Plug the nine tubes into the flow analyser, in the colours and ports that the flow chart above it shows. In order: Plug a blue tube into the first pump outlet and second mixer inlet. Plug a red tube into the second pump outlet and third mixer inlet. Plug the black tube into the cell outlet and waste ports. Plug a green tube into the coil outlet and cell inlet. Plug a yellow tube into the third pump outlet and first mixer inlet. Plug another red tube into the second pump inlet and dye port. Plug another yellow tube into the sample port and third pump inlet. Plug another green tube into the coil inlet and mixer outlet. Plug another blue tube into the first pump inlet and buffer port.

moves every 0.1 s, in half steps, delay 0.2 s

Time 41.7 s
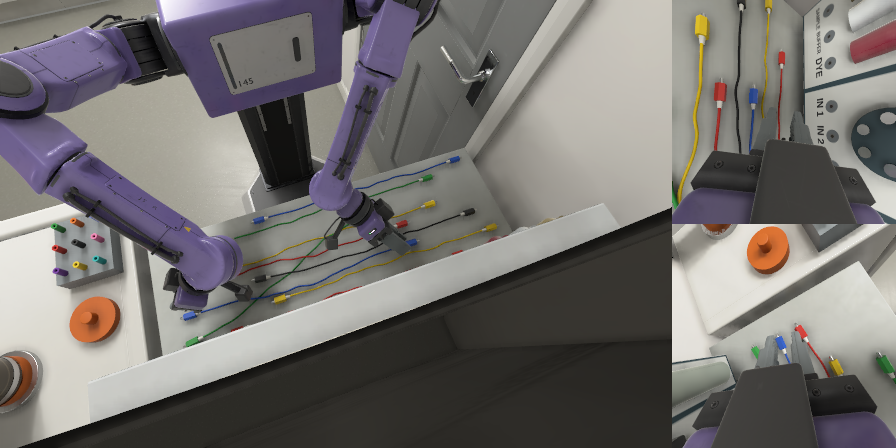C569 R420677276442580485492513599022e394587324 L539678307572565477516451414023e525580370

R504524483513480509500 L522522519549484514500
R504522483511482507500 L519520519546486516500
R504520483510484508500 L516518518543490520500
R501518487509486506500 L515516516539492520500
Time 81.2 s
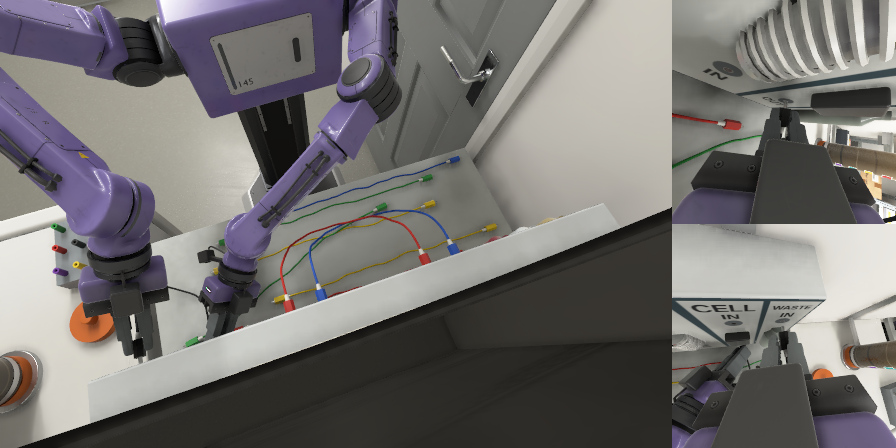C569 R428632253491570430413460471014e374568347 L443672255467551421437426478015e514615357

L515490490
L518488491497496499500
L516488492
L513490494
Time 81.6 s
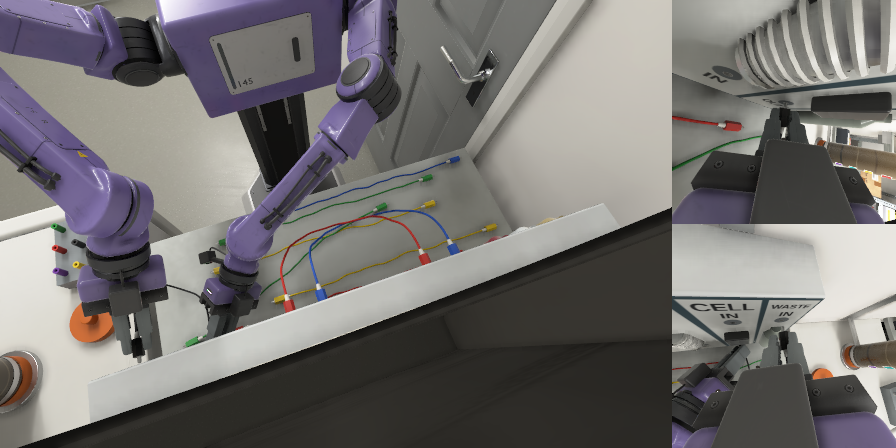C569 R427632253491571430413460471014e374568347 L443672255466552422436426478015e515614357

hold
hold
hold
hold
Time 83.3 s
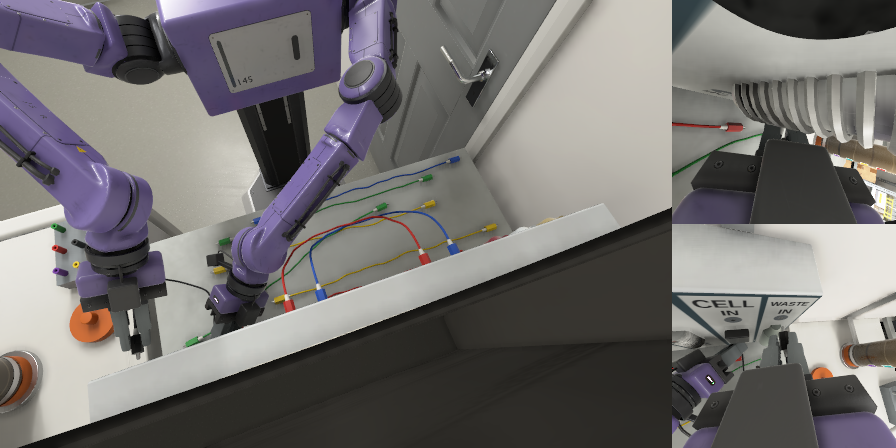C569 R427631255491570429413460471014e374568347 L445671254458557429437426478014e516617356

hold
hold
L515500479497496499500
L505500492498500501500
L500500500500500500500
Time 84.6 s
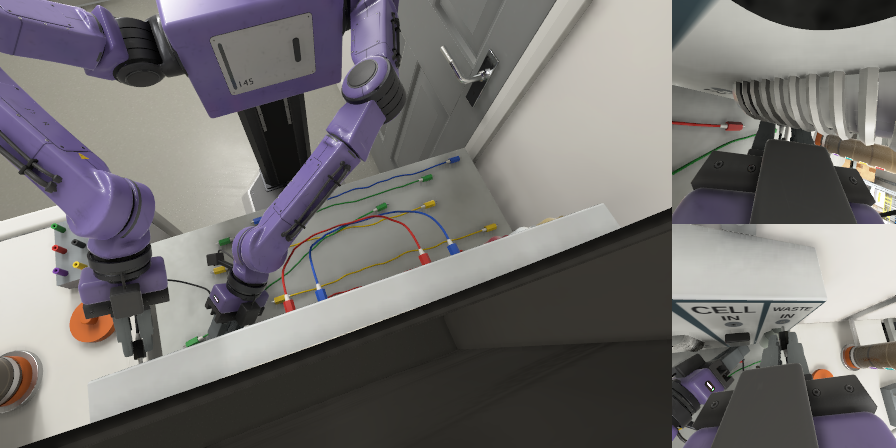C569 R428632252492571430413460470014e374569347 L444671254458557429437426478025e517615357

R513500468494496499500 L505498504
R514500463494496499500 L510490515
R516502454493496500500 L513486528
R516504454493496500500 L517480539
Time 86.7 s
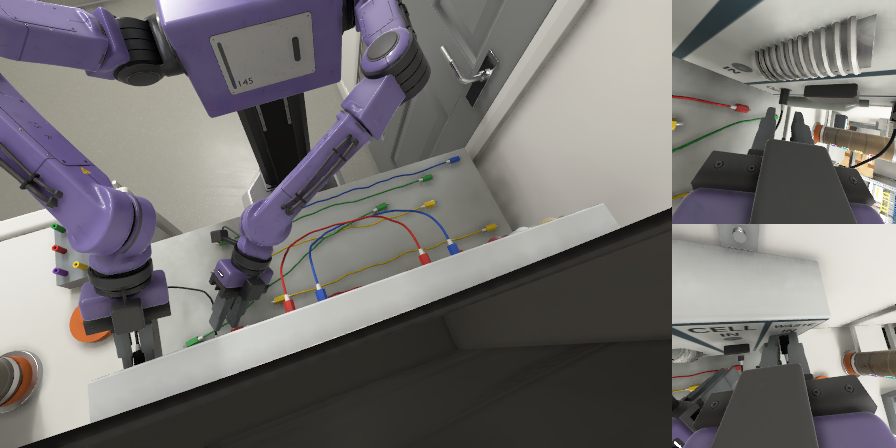C569 R429633248492570429414459470022e377569344 L447666263458557429437426478025e525605359

R497500499
R493502507
R491508515
R489510524
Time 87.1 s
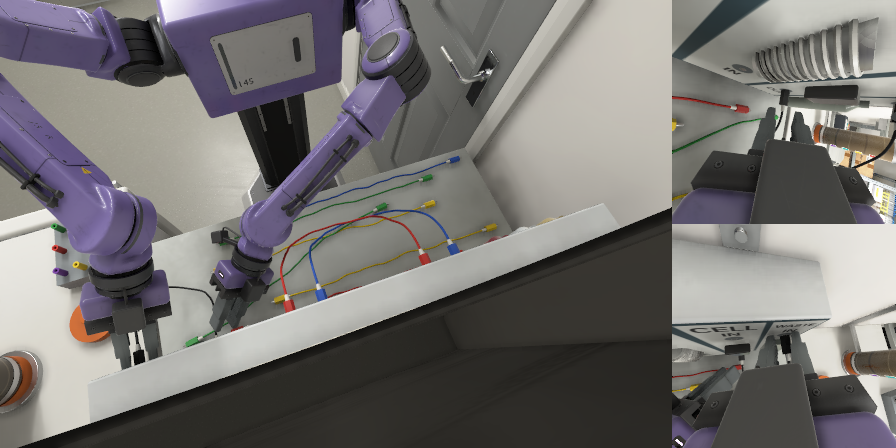C569 R429632248492570429414459470022e377569344 L447666263458557429437426478025e525605359

R488510526 L503500501
R488512526
R489510524
R492508517
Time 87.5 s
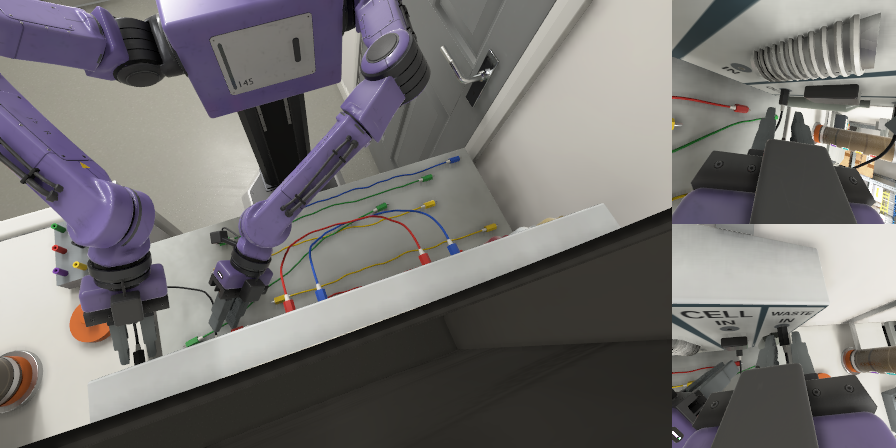C569 R427634252492570429414459470022e374569347 L447666263458557429437426478025e525605359

hold
hold
hold
R500502500501500502486
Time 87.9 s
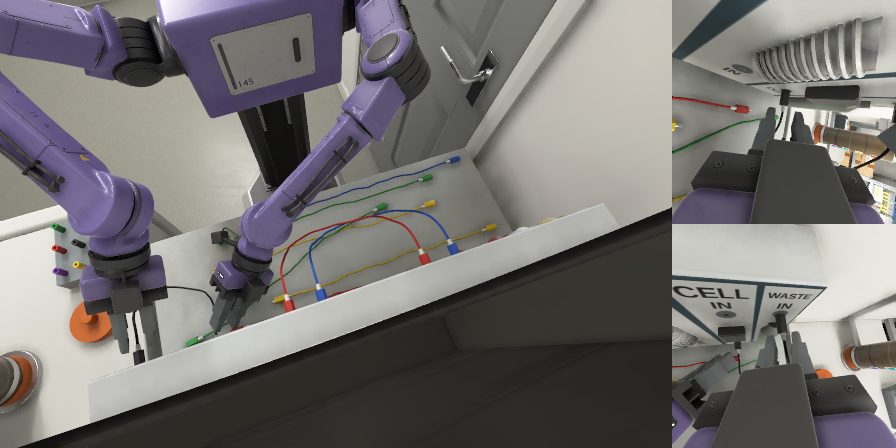C569 R425635254492570429414459470022e372569348 L447666263458557429437426478025e525605359

hold
hold
R501500502
hold
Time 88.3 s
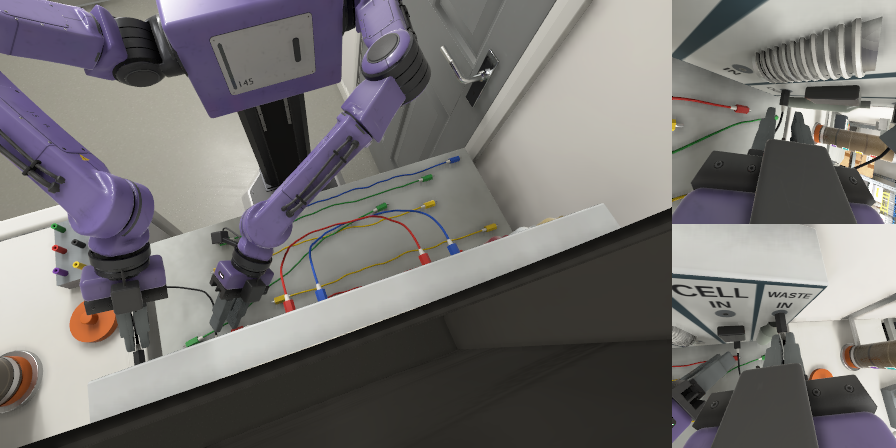C569 R425636254491570429414459470007e373569348 L447666263458557429437426478025e525605359

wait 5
R501498502
hold
hold
R503500493
R505502485497500499500
R507504477
R509504473497498499500
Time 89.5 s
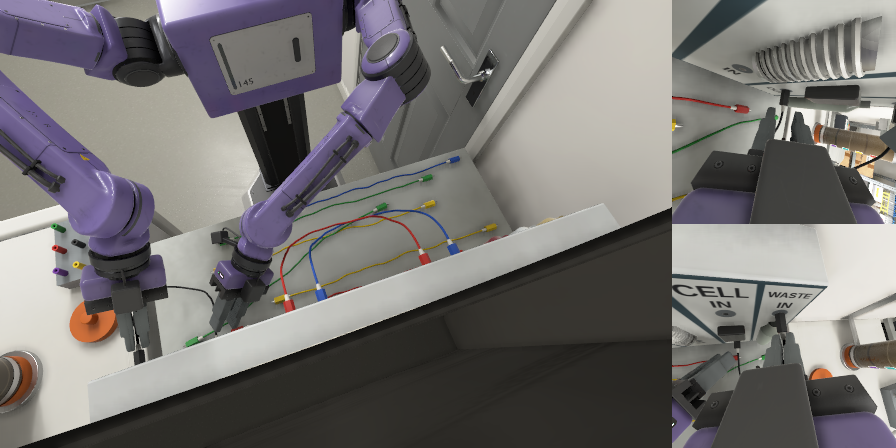C569 R425635254491570429414459470007e373569347 L447666263458557429437426478025e525605359

R509504466497496499497
R510504460
R512506459 L504506491
R505516464498500501504 L504508488
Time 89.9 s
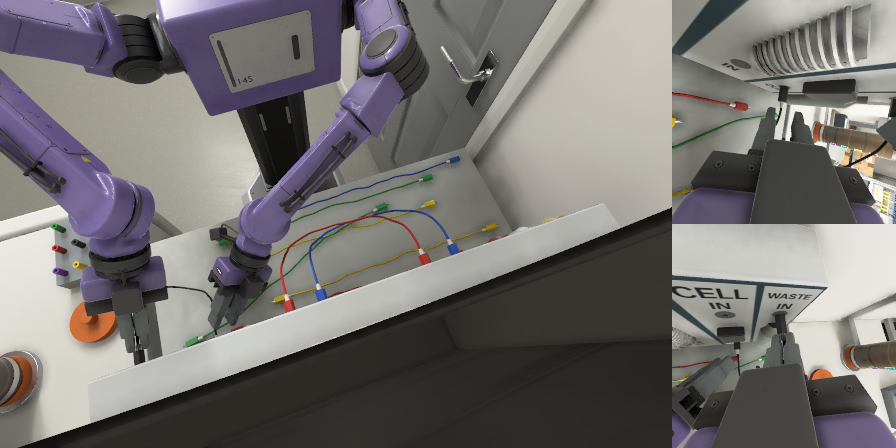C569 R426634253493569428414459470004e374569346 L446665265458556429437426479025e525605359

R503520467
R501520468
hold
hold
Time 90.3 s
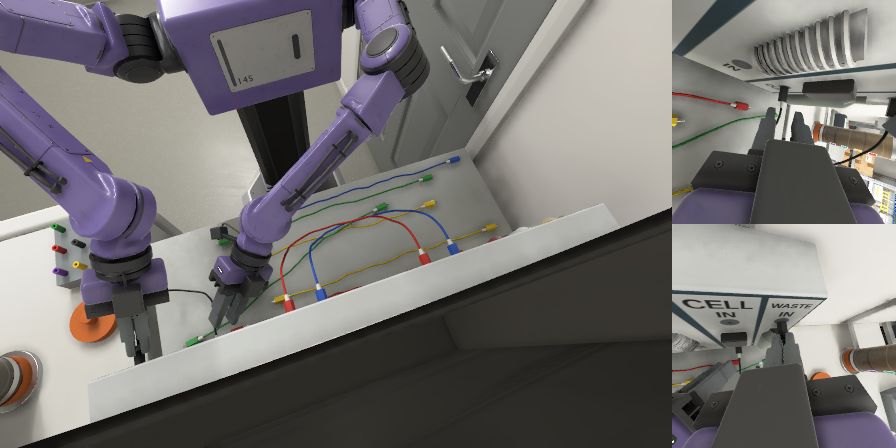C569 R427634252492568427414458471006e375569346 L447665265458556429437426479025e525605359

hold
hold
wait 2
R499510484
R500504496
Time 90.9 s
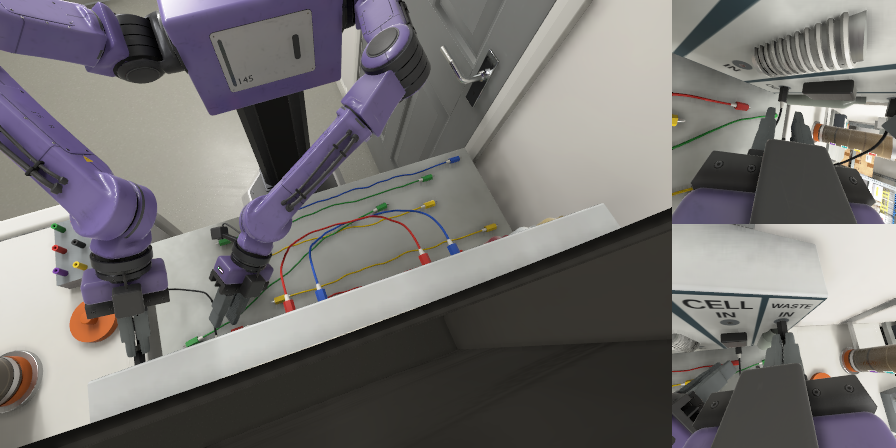C569 R427634252492568427414458471006e375569346 L447664265458556429437425479025e525605359

R498500501500500500500
R500498504
R500498504
R500498504500500500519
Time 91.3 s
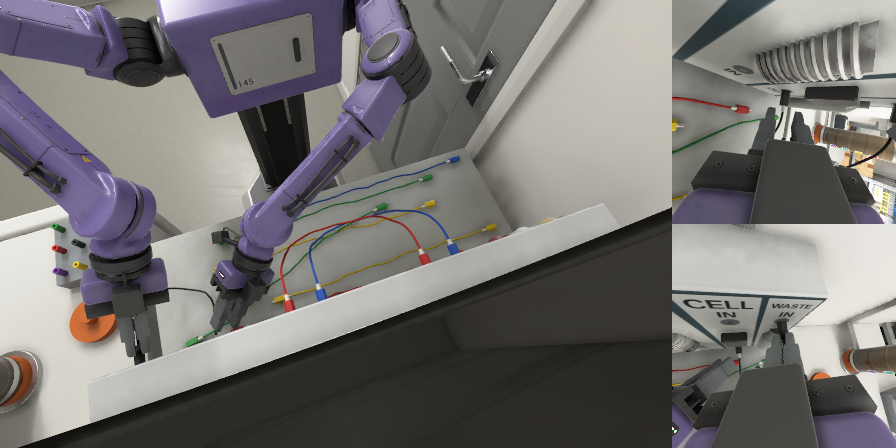C569 R427634252492568427414458470006e374568347 L447666263458557429437426478025e525605359

L498500501
hold
hold
hold
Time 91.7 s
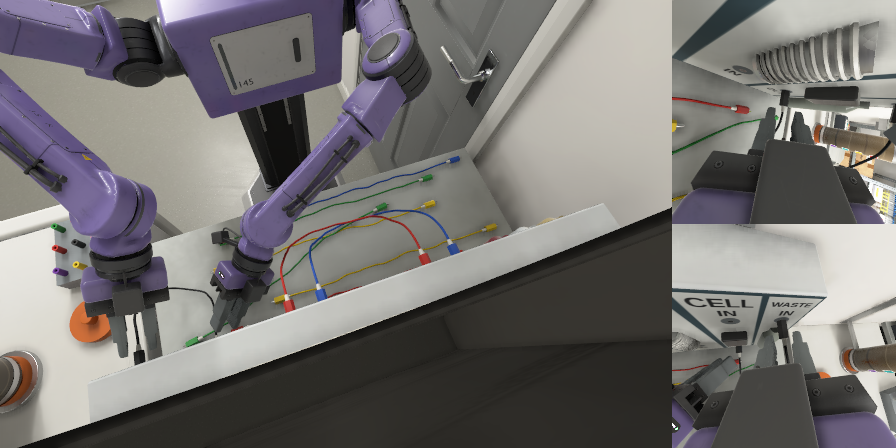C569 R427633253492568427414458470025e374568348 L447666263458557429437426478025e525605359

L503500501
hold
hold
R500496504
R503482519 L499500503
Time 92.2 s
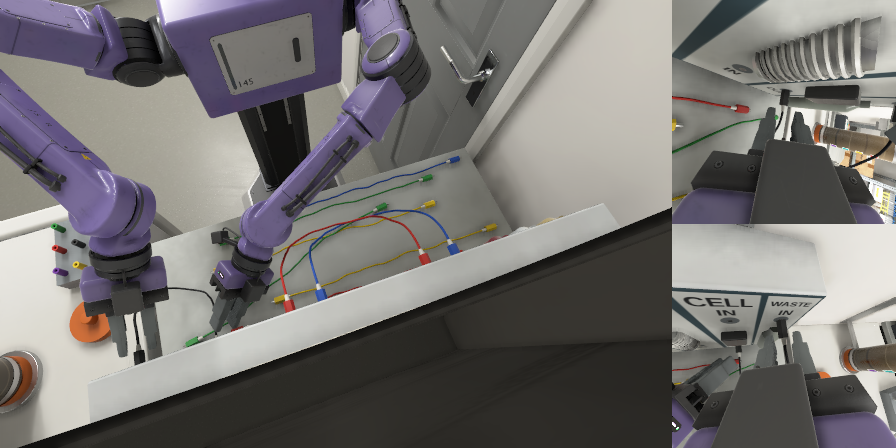C569 R427633253492568427414458470025e374568348 L447666263458557429437426478025e525605359

R506466536500502500500 L500500507502496499500
R504468552498510497500 L508504531507486496500
R502482560497518495500 L515508557512476493500
R503506557497526492500 L523518585517466489500
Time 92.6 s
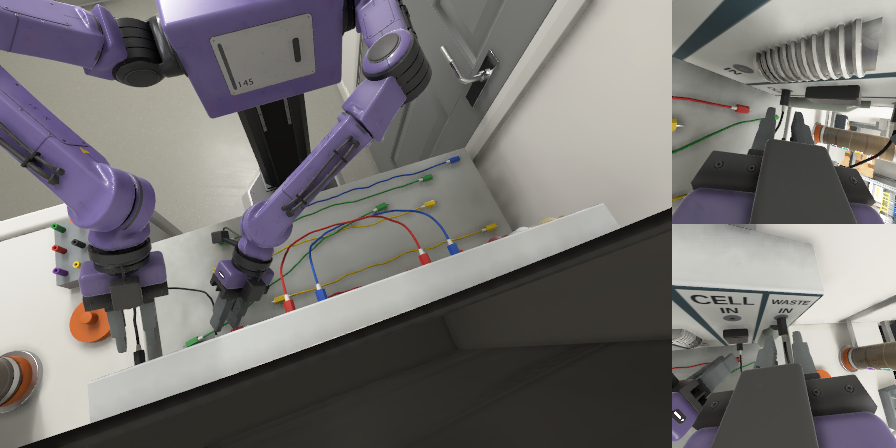C569 R427630257492568427414458471025e373566351 L447666264459557429437426477025e525604359

R505524549497528492497 L530528600519462488497
R509540541496530490500 L538536609520458487500
R512550537496530490500 L547540612521458489500
R515558535498532489500 L557540613523456488500
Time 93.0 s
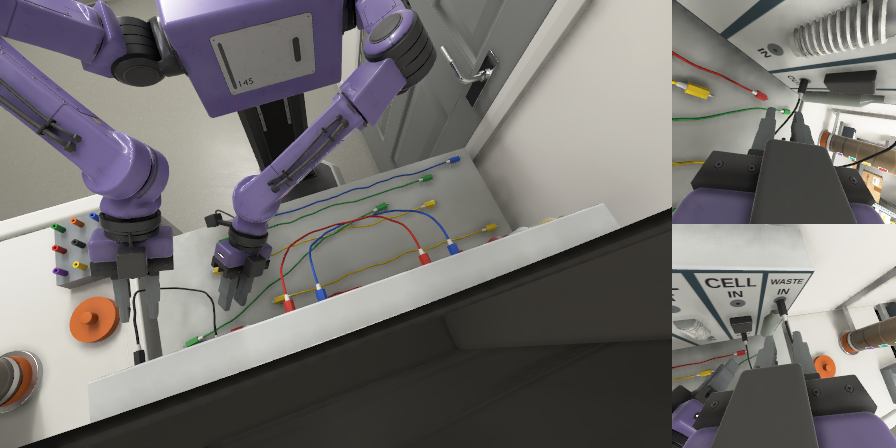C569 R428631266484567428409462485022e376563354 L451669278475566429439432459022e525595362

R520564535498532489500 L568538615523456488500
R521570534498532489500 L579536614522458486500
R524576534496532490500 L586534614522458486500
R526578533496534490500e562516452 L593532607522458486500
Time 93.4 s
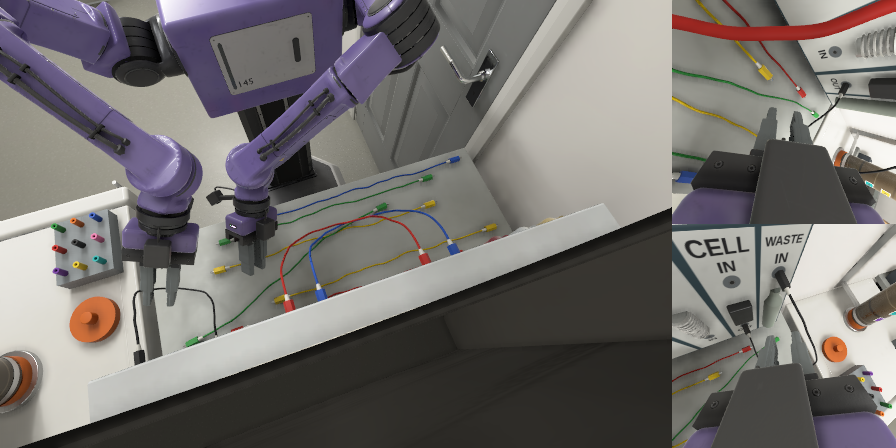C569 R430641272475567430405468503022e384563349 L460675297497575434448442437022e525587365

R527578532496534490500e564522448 L597528605523456488500
R526578531497534488500e562528449 L601524597523456488500
R524576527497534488500 L601520592523458488500
R525572524497534488500 L600518584522458486500
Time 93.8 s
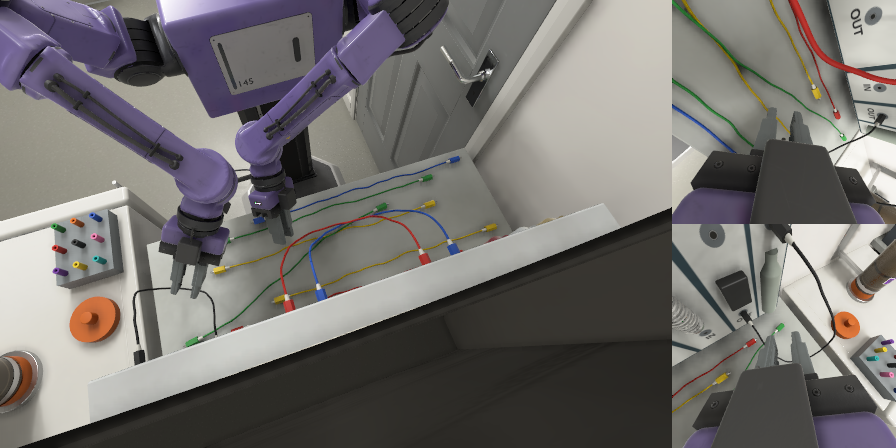C569 R434654278465567435406473523022e395566341 L475680315517582445462454419022e528582369

R526566522496532490500 L597514576522458486500
R522558517496532490500 L593510565520456487500
R519554512495534489500 L590508557521456489500
R518546505497534488500 L585504545523456488500
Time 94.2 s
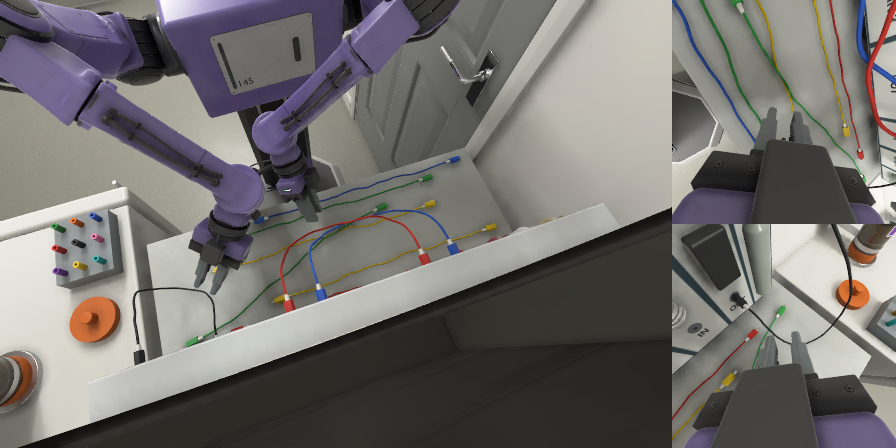C569 R439666282457569441411480542022e406572334 L492683329535586462481467408022e533580371

R516542499497536488500 L583500538523458488500
R515534493497536488500 L578496526523458488500
R513528487497536488500 L574492520521458489500
R510522482497536488500 L571492512520458487500
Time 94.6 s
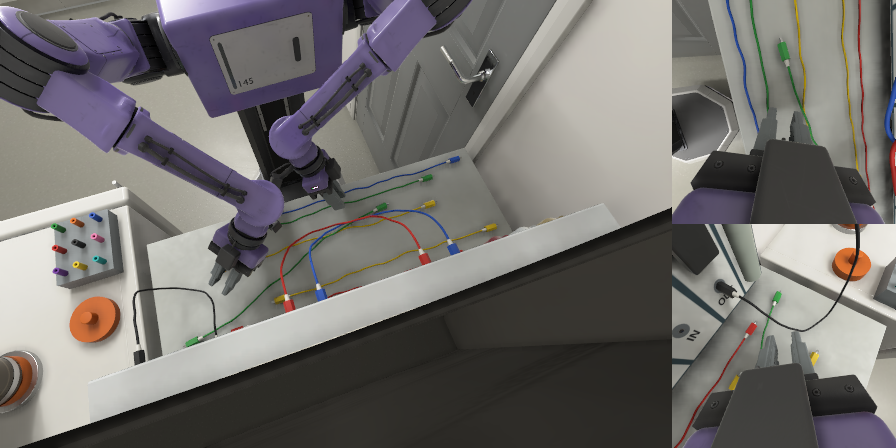C569 R442674283450571450421487560022e412579329 L506684337547587483503480402022e538580373

R509520477495536489500 L568490507520458487500
R508522476495536489500 L563492498520458487500
R509522473495536489500 L560496493521458489500
R510528470497536488500 L553506486521460489500
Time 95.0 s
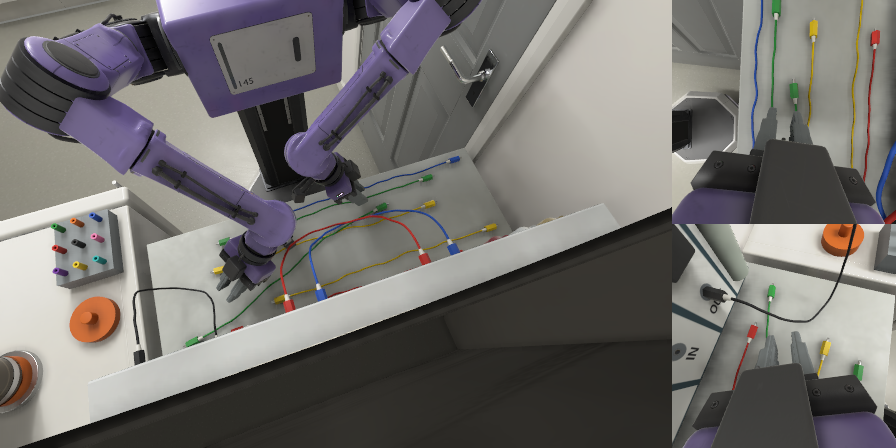C569 R444678280445573459435493576022e415584326 L519682339554584507526490404022e540581373

R509532469495532489500 L543516482519464488500
R507528477497522492500 L526516486514476491500
R503514486
hold
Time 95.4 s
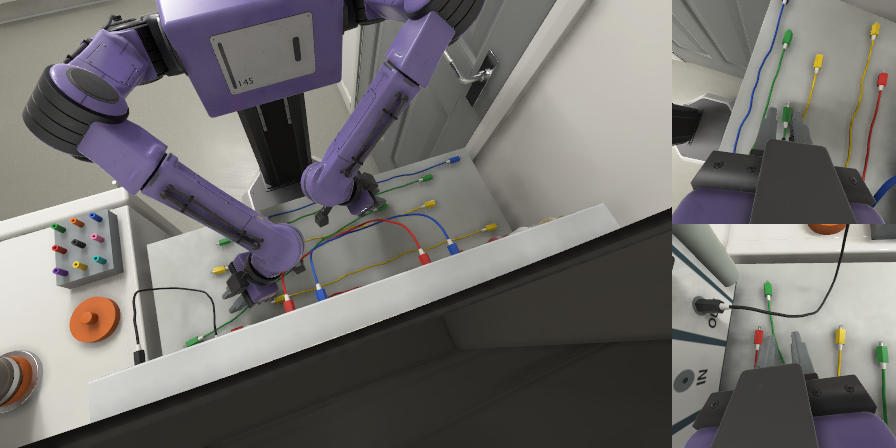C569 R445683275443576469452499588022e418592323 L527684337555578529548499412022e538587369

hold
hold
hold
hold
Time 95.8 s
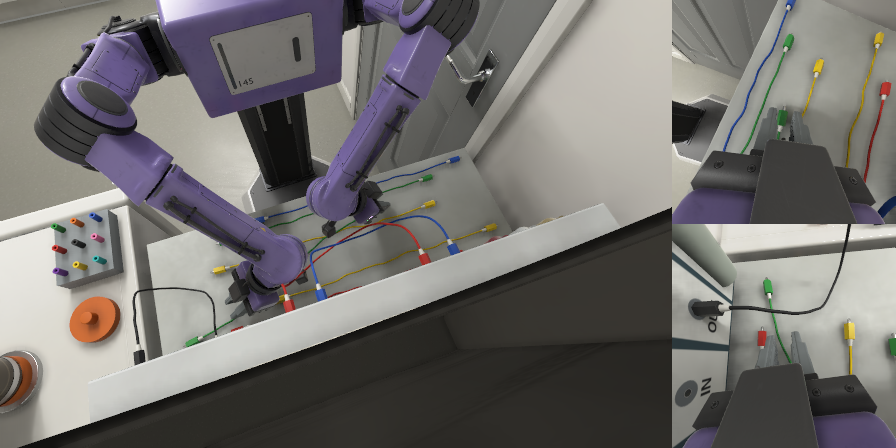C569 R446684274443577471454500589022e418592322 L528684337555577533550500414022e538587368

hold
hold
hold
hold
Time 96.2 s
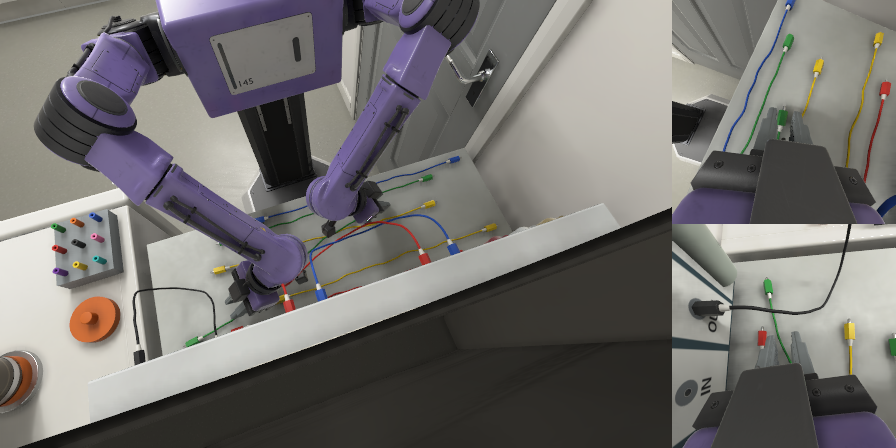C569 R446684274443577471454500589022e418592322 L528684337555577532550500413022e538587368

hold
hold
hold
hold
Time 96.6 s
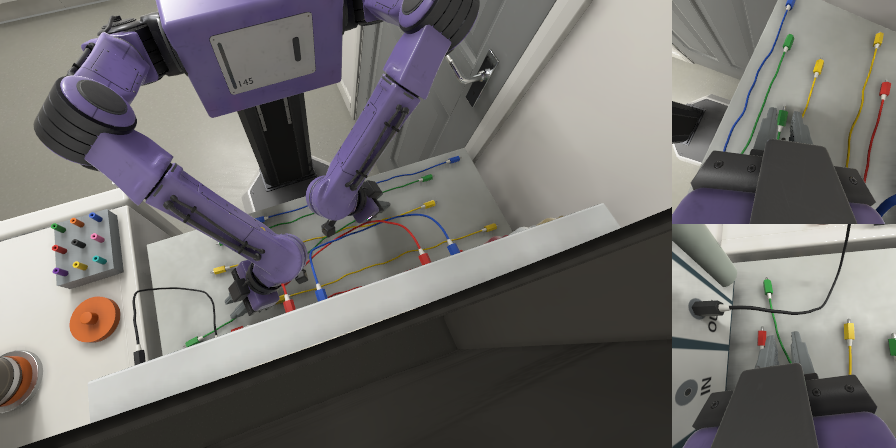C569 R446684274443577471454500589022e418592322 L528684337555577532550500413022e538587368

hold
L500518500500506500500
L503536501500510500500
L503546501500512500500
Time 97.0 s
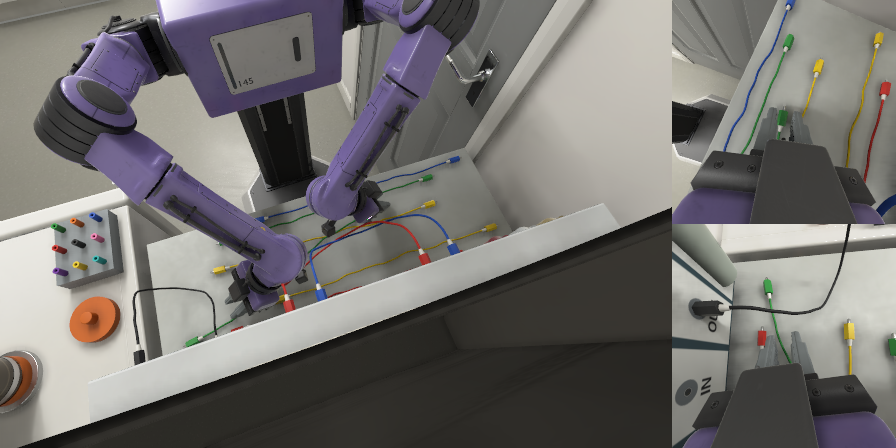C569 R446684274443577471454500589022e418592322 L528685337556577532550500413022e538587368

L502540499
L500526500
L500516500
hold
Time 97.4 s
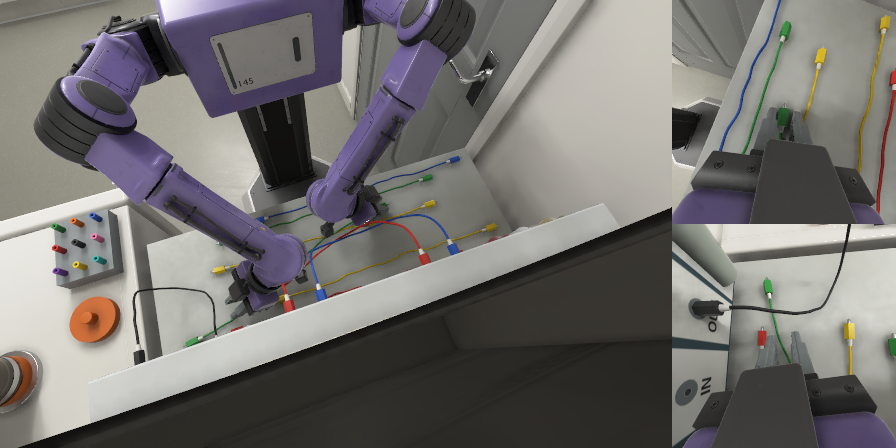C569 R446684274443577471454500589022e418592322 L529692337557577529545500411022e537591366

hold
hold
L500500500500500500488
hold
hold
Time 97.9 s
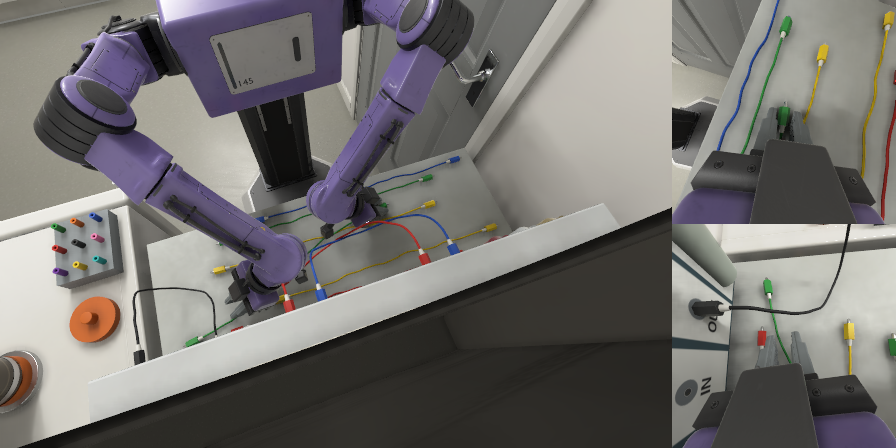C569 R446684274443577471454500589022e418592322 L529692337557577529545500411022e537592366

L500500500500500500494
L500498500500500500494
L500496500
L505488504
L515478512
L532474525
